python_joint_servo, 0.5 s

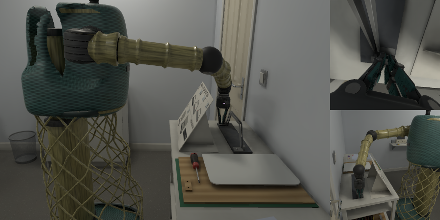R joints 85 -8 67 70 93 68 172, 702 310 29, 0 -1 -100, -100 6 0, 10. Torso joints 772. Base. Camera 514 -1235 568, -10 95 -30, 99 11 1
arm.servo_j([1.487, -0.137, 1.174, 1.227, 1.621, 1.187, 3.001])
arm.gripper.move(0.010)
torso.move(0.772)
base.move(0.000, 0.000, 0.000)

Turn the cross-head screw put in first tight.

arm.servo_j([1.489, -0.134, 1.174, 1.241, 1.614, 1.186, 2.804])
arm.gripper.move(0.025)
